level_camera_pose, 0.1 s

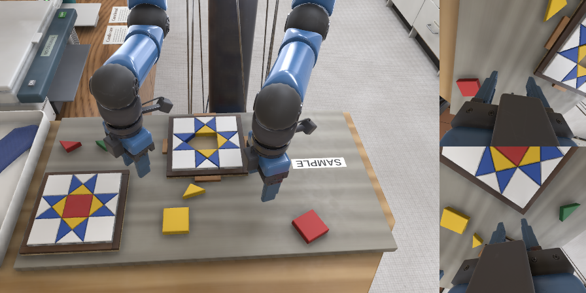R -171 600 436, 0 100 0, -74 -1 67, 36. L 101 601 395, 0 100 1, -31 -1 95, 64. Base. Camera 669, 2 77 63, 100 -2 0
R457650359500600500426499567036 L525650349500600501469499595064 B500500500

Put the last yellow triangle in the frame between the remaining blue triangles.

R472651354500600500443500582036 L537650339500600500460500592064
